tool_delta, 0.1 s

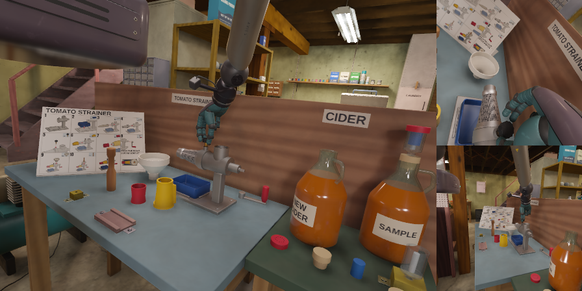R -27 143 750, 0 100 0, -46 0 89, 32, tips 15 23 124, 24 70 125, 7 69 125, -10 40 66, -21 39 60. Camera 1110, 2 21 98, 100 -9 0

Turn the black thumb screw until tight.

R498497500500501426499t499501501i500500500m500500500r500500500l500500500
